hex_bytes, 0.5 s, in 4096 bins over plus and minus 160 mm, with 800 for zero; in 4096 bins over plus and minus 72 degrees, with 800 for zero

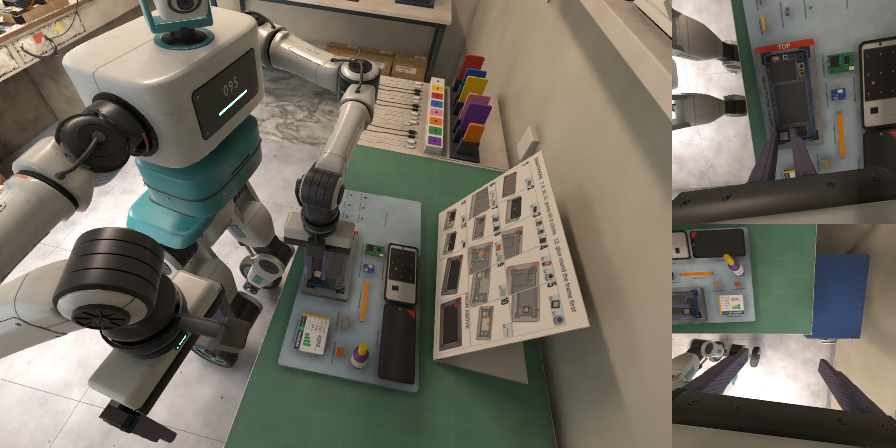R -155 491 134, 0 100 0, -35 0 -94, 128. L 0 649 403, -1 100 1, 99 1 -17, 21. Base. Camera 1505, 5 77 64, 100 -6 0

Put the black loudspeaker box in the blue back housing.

8008008008008008000007E280A844800800800DB1800800800
